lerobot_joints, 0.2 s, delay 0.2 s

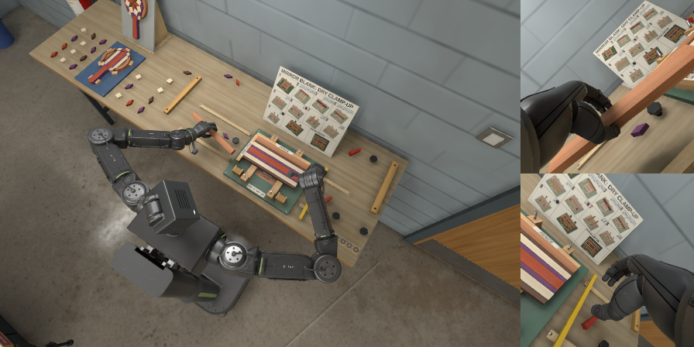R joints 80 68 -64 114 67 -81 45, 523 -290 231, -1 0 -100, 100 -1 -1, 41, tips 13 13 105, 20 66 105, 5 66 106, -8 33 56, -18 33 50. L joints 85 75 -104 127 10 -38 80, 525 236 125, 44 -11 -89, -86 23 -46, 23, tips 12 -22 104, 19 -58 105, 5 -58 105, -8 -36 47, -18 -35 43. Torso joints 736. Base. Camera 14 -356 1355, 33 21 -92, 52 -85 0
{"right_j1.pos": 79.6, "right_j2.pos": 67.6, "right_j3.pos": -63.7, "right_j4.pos": 114.4, "right_j5.pos": 67.1, "right_j6.pos": -80.7, "right_j7.pos": 45.0, "right_grip.pos": 50, "right_thumb_x.pos": 12.6, "right_thumb_y.pos": 12.8, "right_thumb_z.pos": 104.6, "right_index_x.pos": 19.8, "right_index_y.pos": 65.7, "right_index_z.pos": 104.9, "right_middle_x.pos": 5.2, "right_middle_y.pos": 66.2, "right_middle_z.pos": 105.6, "right_ring_x.pos": -8.4, "right_ring_y.pos": 33.3, "right_ring_z.pos": 55.8, "right_little_x.pos": -17.8, "right_little_y.pos": 32.9, "right_little_z.pos": 49.8, "left_j1.pos": 84.6, "left_j2.pos": 75.0, "left_j3.pos": -104.1, "left_j4.pos": 126.7, "left_j5.pos": 10.3, "left_j6.pos": -37.9, "left_j7.pos": 80.3, "left_grip.pos": 29, "left_thumb_x.pos": 12.5, "left_thumb_y.pos": -22.1, "left_thumb_z.pos": 104.1, "left_index_x.pos": 19.5, "left_index_y.pos": -57.9, "left_index_z.pos": 104.9, "left_middle_x.pos": 5.1, "left_middle_y.pos": -57.6, "left_middle_z.pos": 105.0, "left_ring_x.pos": -8.2, "left_ring_y.pos": -35.7, "left_ring_z.pos": 47.4, "left_little_x.pos": -18.2, "left_little_y.pos": -35.1, "left_little_z.pos": 42.8, "t1.pos": 735.5, "forward.pos": 0.0, "left.pos": 0.0, "turn_left.pos": 0.0}

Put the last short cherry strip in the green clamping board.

{"right_j1.pos": 79.6, "right_j2.pos": 67.6, "right_j3.pos": -63.7, "right_j4.pos": 114.4, "right_j5.pos": 67.1, "right_j6.pos": -80.7, "right_j7.pos": 45.0, "right_grip.pos": 50, "right_thumb_x.pos": 12.7, "right_thumb_y.pos": 12.7, "right_thumb_z.pos": 104.8, "right_index_x.pos": 19.8, "right_index_y.pos": 65.7, "right_index_z.pos": 104.9, "right_middle_x.pos": 5.2, "right_middle_y.pos": 66.1, "right_middle_z.pos": 105.7, "right_ring_x.pos": -8.5, "right_ring_y.pos": 33.3, "right_ring_z.pos": 55.7, "right_little_x.pos": -17.6, "right_little_y.pos": 32.9, "right_little_z.pos": 49.8, "left_j1.pos": 84.6, "left_j2.pos": 75.0, "left_j3.pos": -104.1, "left_j4.pos": 126.7, "left_j5.pos": 10.4, "left_j6.pos": -37.9, "left_j7.pos": 80.2, "left_grip.pos": 10, "left_thumb_x.pos": 13.2, "left_thumb_y.pos": -41.1, "left_thumb_z.pos": 98.2, "left_index_x.pos": 18.7, "left_index_y.pos": -49.9, "left_index_z.pos": 102.9, "left_middle_x.pos": 4.9, "left_middle_y.pos": -47.8, "left_middle_z.pos": 101.6, "left_ring_x.pos": -8.3, "left_ring_y.pos": -35.0, "left_ring_z.pos": 47.9, "left_little_x.pos": -18.0, "left_little_y.pos": -35.1, "left_little_z.pos": 42.8, "t1.pos": 735.6, "forward.pos": -7.2, "left.pos": -121.0, "turn_left.pos": 3.3}
